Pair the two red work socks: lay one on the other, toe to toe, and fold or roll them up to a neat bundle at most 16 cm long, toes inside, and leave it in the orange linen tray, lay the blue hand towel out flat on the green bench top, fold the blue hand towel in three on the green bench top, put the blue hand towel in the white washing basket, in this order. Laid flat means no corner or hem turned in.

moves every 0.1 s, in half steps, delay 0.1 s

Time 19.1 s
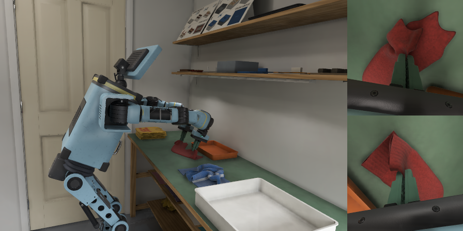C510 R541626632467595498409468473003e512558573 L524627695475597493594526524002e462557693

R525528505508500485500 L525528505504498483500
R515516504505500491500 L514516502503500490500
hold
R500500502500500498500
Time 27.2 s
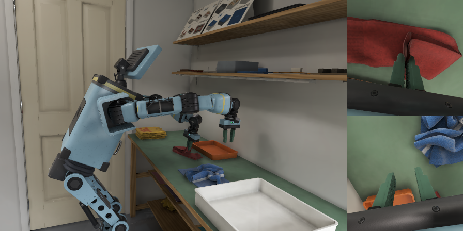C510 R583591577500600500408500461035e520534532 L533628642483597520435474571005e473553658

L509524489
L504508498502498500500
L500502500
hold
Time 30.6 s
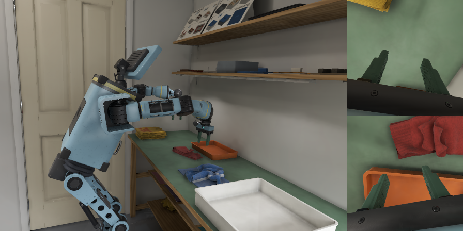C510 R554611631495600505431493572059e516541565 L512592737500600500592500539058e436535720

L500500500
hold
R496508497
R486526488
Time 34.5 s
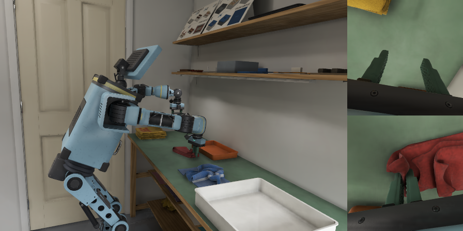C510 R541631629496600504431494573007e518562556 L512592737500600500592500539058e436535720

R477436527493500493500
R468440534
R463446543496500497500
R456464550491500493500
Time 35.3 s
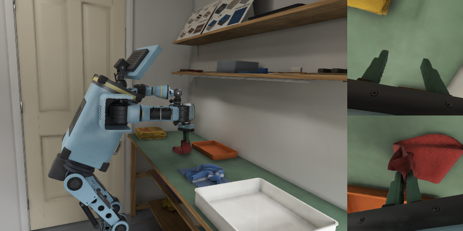C510 R525615647509599491432513572007e510552578 L512592737500600500592500539058e436535720

R466528536492500485500
R471534530498500486500
R477536525503500488500
R479534523503500490500
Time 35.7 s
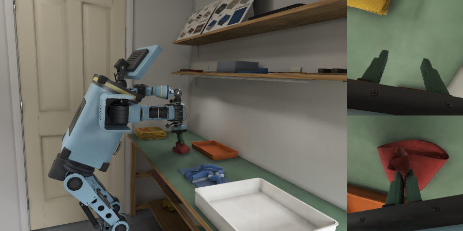C510 R518622655520597486434524571007e504555587 L512592737500600500592500539058e436535720

R480530521503502490500
R488520514
R497508504
hold
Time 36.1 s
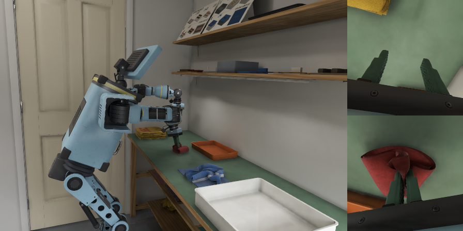C510 R514627658526596488436526573007e501558590 L512592737500600500592500539058e436535720

hold
hold
R498494504500500500540
R497488506500500500540
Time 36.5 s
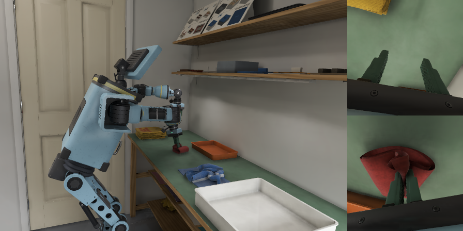C510 R514627659526596488436526573007e501558590 L512592737500600500592500539058e436535720

R495486507506500499540
R493482507510500499540
R493468505510500501540
R493454505508496503540
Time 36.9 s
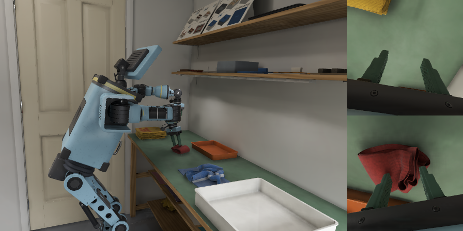C510 R512622660526596493436522574063e503555588 L512592737500600500592500539058e436535720

R495448505505484505540
R495450505501470508532
R497466506499456510500
R497484506495446511500
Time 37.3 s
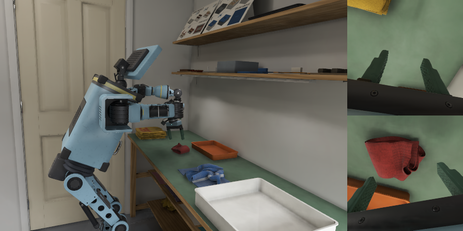C510 R511612661521598500421517558110e506550584 L512592737500600500592500539058e436535720

R498490504493442509500
R498490504493442507500
R498490504495440507500
R497490504495440509500
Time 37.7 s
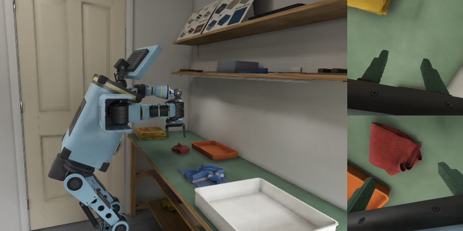C510 R511610662515599503402514517110e507549583 L512592737500600500592500539058e436535720

R496490502493440509500
R496490502493440509500
R498490504493442509500
R498490504493442509500
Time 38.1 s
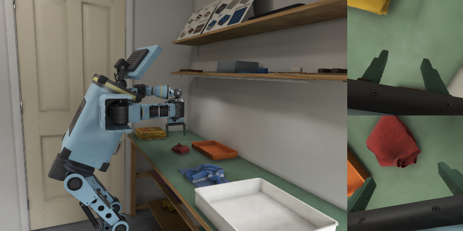C510 R510607663507600503404507472110e506549584 L512592737500600500592500539058e436535720

R496492502495442509500
R498492500495446507500
R498492500495456507500
R498494502497468504500
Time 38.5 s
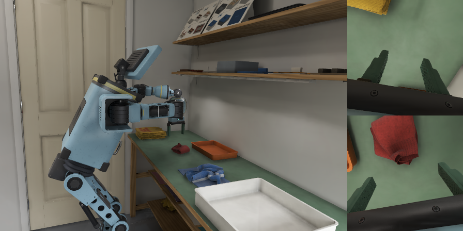C510 R510605663501600500423501437110e505549586 L512592737500600500592500539058e436535720

R500498502498484502500
R500500500500496500500
hold
hold
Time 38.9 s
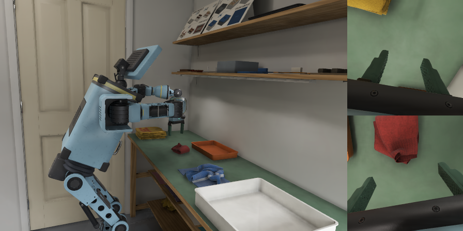C510 R509605663500600500428500431110e504549586 L512592737500600500592500539058e436535720

R513512492498508498500
R526526485493518495500
R536540480489526493500
R539548475489528491500
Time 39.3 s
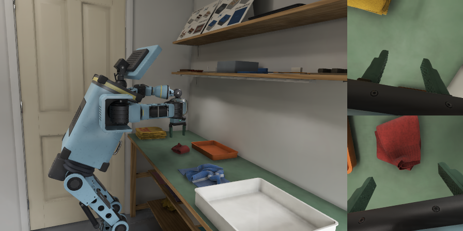C510 R515610661503600495420499440110e504551587 L512592737500600500592500539058e436535720

R534556478489524491500
R526560483489516493500
R513562488491508495500
R505558491493502495500
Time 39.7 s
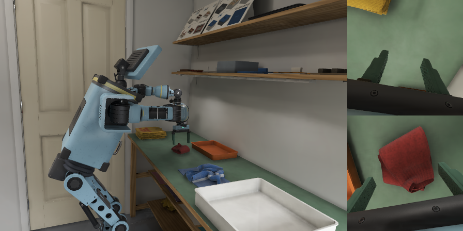C510 R520623657507599487413499451110e502557589 L512592737500600500592500539058e436535720

R503552494493500495500
R502546496496500497500
R502528498498500498500
hold
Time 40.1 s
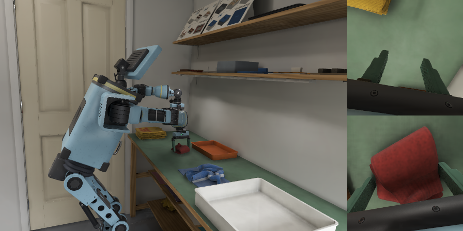C510 R521633656509598483412500452110e499562591 L512592737500600500592500539058e436535720

hold
hold
R500500500500500500460
R500500500500500500460
R500500500500500500490
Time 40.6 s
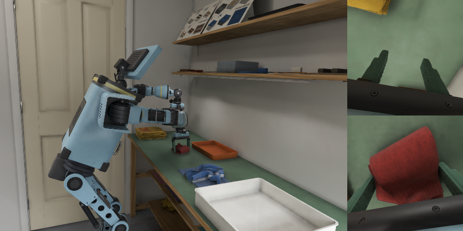C510 R521633656509598483412499452093e499562591 L512592737500600500592500539058e436535720

R500500500500500500490
R500500500500500498490
R500500500500500498490
R502500500500500500490
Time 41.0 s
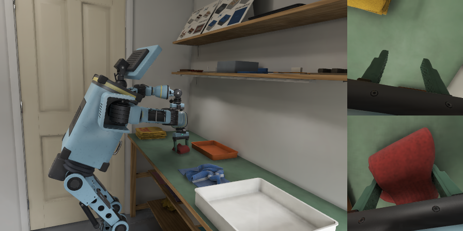C510 R521633656509598483413500452078e499562591 L512592737500600500592500539058e436535720

R502500500500500500490
R500500500500500500490
R500500500500500500490
R500500500500500500490
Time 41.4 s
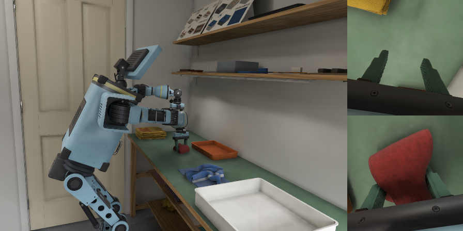C510 R521633656509598483413500452058e499562591 L512592737500600500592500539058e436535720

R500502500500500500490
R500502500500500500490
R500500500500500500490
R500500502500500500490
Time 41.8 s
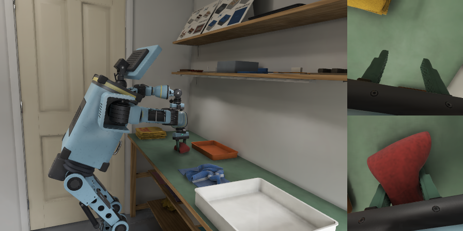C510 R521633655509598483413500452039e499562591 L512592737500600500592500539058e436535720

R500502502500500500490
R500502500500500500490
hold
R502502500502500500496
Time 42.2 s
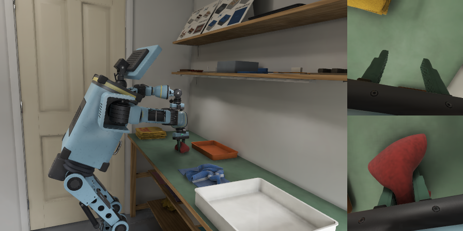C510 R521633656509598483413500452022e498562592 L512592737500600500592500539058e436535720

hold
hold
hold
R504476502
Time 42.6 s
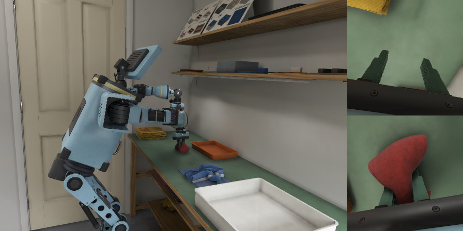C510 R521633656509598484413500451021e499562591 L512592737500600500592500539058e436535720

R508450503
R511430505
R512420503500498500500
R520422498498488498500
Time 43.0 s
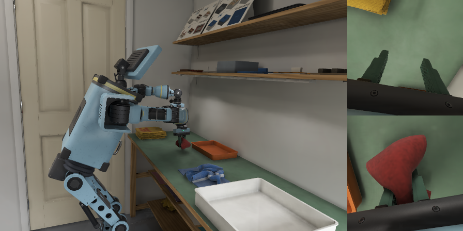C510 R522621656509598484413500451021e501554591 L512592737500600500592500539058e436535720

R529436492498480498500
R533460488500472498500
R535484486500466496500
R536496484498466496500
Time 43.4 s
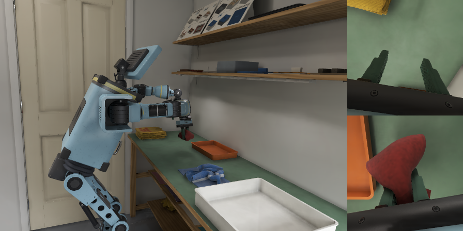C510 R529609654514598485423501437020e504548587 L512592737500600500592500539058e436535720

R534496482498466496500
R534496482500466496496
R534496484500466496509
R534496484498466498500
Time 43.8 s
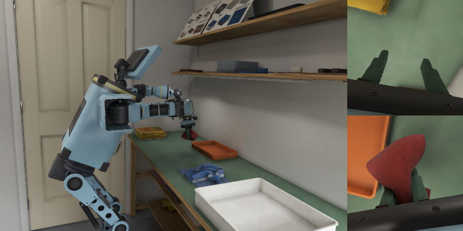C510 R536608651521597488442503419020e508547581 L512592737500600500592500539058e436535720

R525498489498474498500
R511500495500488498500
hold
hold
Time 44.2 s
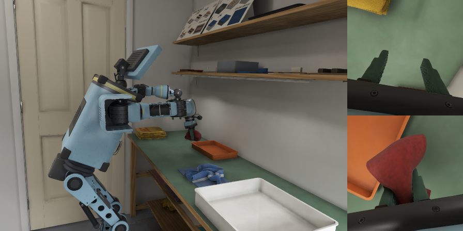C510 R541608649524597491455503411021e509547579 L512592737500600500592500539058e436535720

R500500500
R502500500500498500500
R509498495500490500500
R517498492500482498500
R525496487500474496500
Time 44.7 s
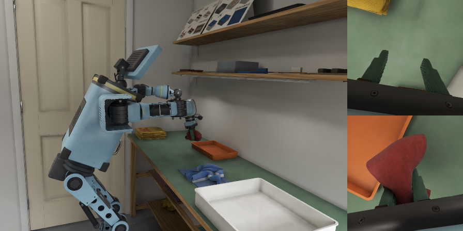C510 R542608648525597492459503409021e510546577 L512592737500600500592500539058e436535720

R529496486500468496500
R532496484498466498500
R532498484498466498500
R532498484500468496500
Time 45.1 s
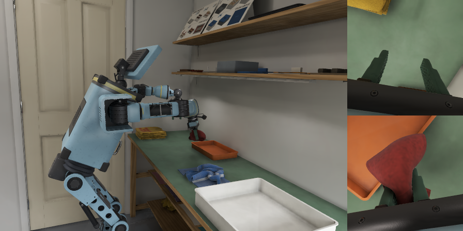C510 R549607645528596498482503402020e513546571 L512592737500600500592500539058e436535720

R531496486500468496500
R533496486498466496500
R531496486498466496500
R530496484500468498500
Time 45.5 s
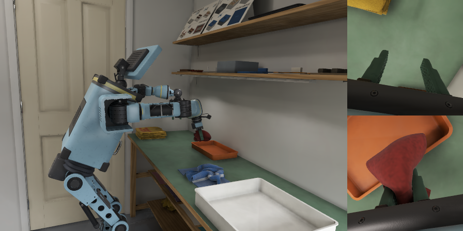C510 R556606642531595504508502400020e516545566 L512592737500600500592500539058e436535720

R532496484500468498500
R530496484500468496500
R529496486500470496500
R523498489500474498500
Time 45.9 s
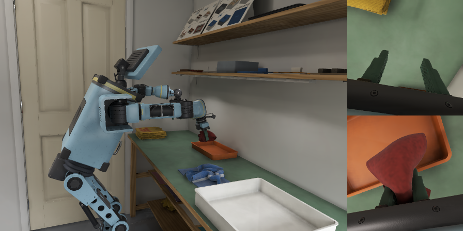C510 R563605639532594511532501405020e518546560 L512592737500600500592500539058e436535720

R515500492500482498500
R508500497
R502498500500498500500
hold
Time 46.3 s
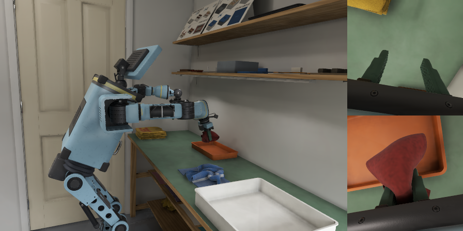C510 R566605637531594515542500409020e518546558 L512592737500600500592500539058e436535720

hold
hold
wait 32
R522514512502500496500
R545530523503498490500
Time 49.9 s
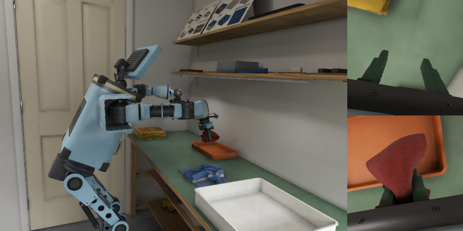C510 R566605638532594515542500409020e518547560 L512592737500600500592500539058e436535720

R556542528505498487500
R556544528507500487500
R543548521505500489500
R530552515503500490500
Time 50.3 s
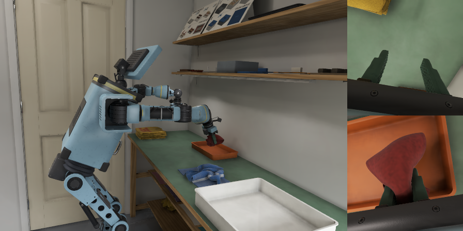C510 R578614643539590518542500409020e514555570 L512592737500600500592500539058e436535720

R517552508503500492500
R509552505
R508550501502500498500
R504544503502500496500
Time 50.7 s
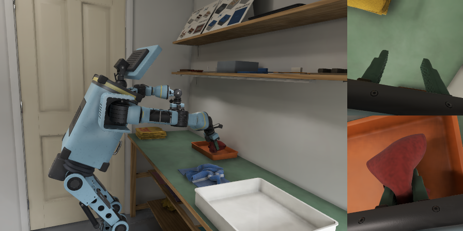C510 R581626645543588520542500409020e510563576 L512592737500600500592500539058e436535720

R502526502
hold
hold
hold
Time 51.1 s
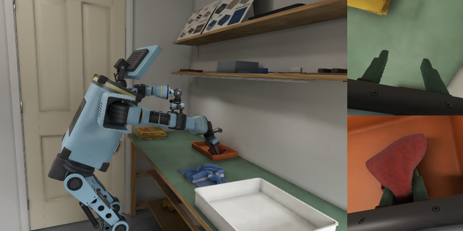C510 R582630645545587520542500409020e509565577 L512592737500600500592500539058e436535720

R500502500500500502540
R500502500500500502540
R500502500500500500540
R500500500500500500540
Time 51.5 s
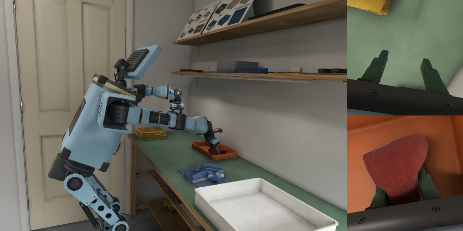C510 R582630646544587521542500409055e509565577 L512592737500600500592500539058e436535720

R502500498500500500540
R500500500500500500531
hold
hold
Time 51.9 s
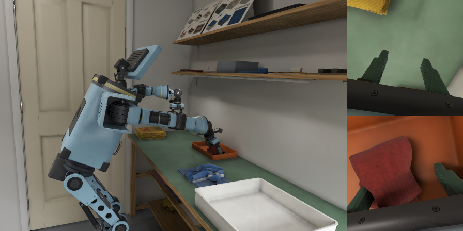C510 R582630645544587521542500409100e509565577 L512592737500600500592500539058e436535720

hold
hold
R496480498
R489456495498500502500
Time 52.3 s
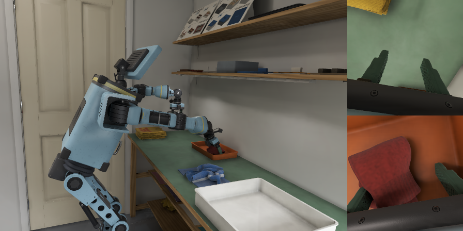C510 R581629645544587521542500409100e510564575 L512592737500600500592500539058e436535720

R487440492498500504500
R481436490497500506500
R472436487494500515500
R464440484491500523500
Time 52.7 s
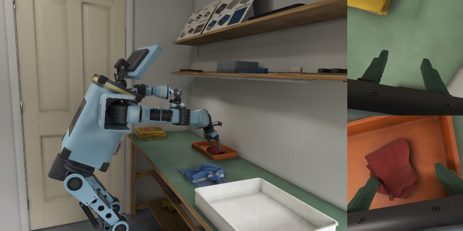C510 R577615643539591518542500409100e514554569 L512592737500600500592500539058e436535720

R458450483489500527500
R455458481489500529500
R455462479488500532500
R457464479487500530500
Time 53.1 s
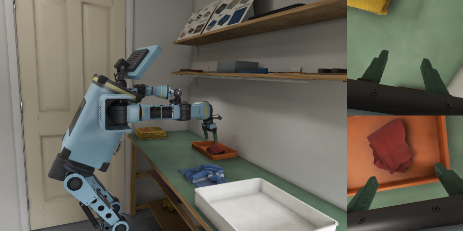C510 R567605638518598510542501409100e514548569 L512592737500600500592500539058e436535720

R464470484489500526500
R473478489492500519500
R485488496497500510500
hold
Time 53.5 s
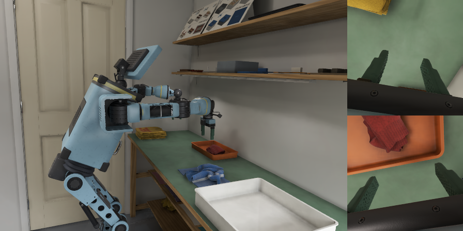C510 R561600636504600504542502409100e513546572 L512592737500600500592500539058e436535720

hold
hold
hold
R492502485500508500460 L497502474500500500492
R484504466500518502460 L493506444
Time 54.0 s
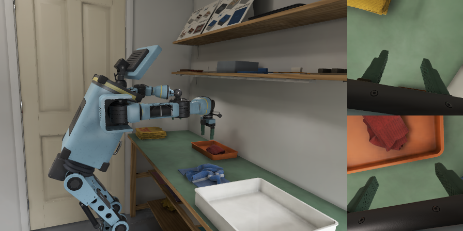C510 R561600635504600504540502408099e514546569 L511593735500600500592500539050e436535721

R477504446502526502460 L492506414498500498500
R470504435502532502466 L489508395
R465504428502536504500 L488512385498498498500
R465506426502538504500 L488514381498498498500
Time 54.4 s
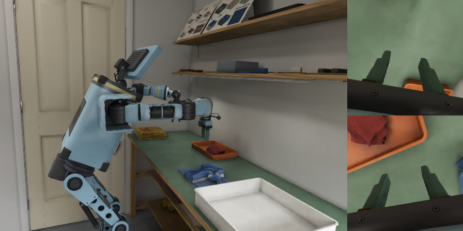C510 R555601621503600505518504402050e520545549 L510595714502600499592499539050e433534722

R465506428502538504500 L486512381498500498500e509488493
R465506428503538506500 L488512381498500498500e517488488
R465506426503538506500 L488512381496500498500e524492483
R465506426502538504500 L486514381496500498500e530496480
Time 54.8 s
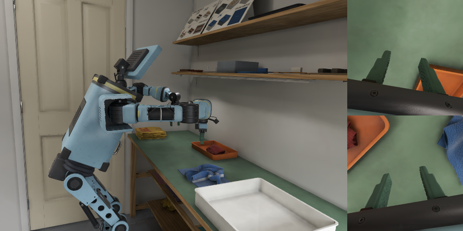C510 R547603605502600506488507401050e521545528 L508598687504600498592497540050e436532720

R465506428502538504500 L488512381e537494471
R465506428502538504500 L488514381498498498500e542496467
R465506428502538504500e479498424 L488512381e546494460
R465506428502538504500e472496421 L488512381498500498500e551496454
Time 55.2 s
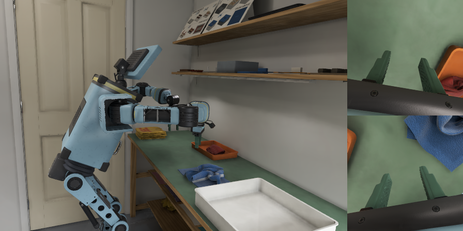C510 R540604589502600508460508409050e517546510 L505601661505600497591496541050e445531712

R465504428502538504500 L488512381498500496500e552494445
R465504428502538504500 L488514381
R465506428502538504500 L488514383498500498500
R465504428502538504500 L488512381496500498500
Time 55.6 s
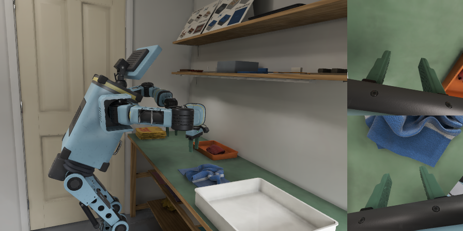C510 R532605572502599510435509424050e509546493 L503603634508600496591494541050e457530698

R465506428502536504500 L488512381
R465506428502536504500 L488512383498498498500e542500414
R467506429502536504500 L488512385
R468504433502534504500 L489512393498500498500
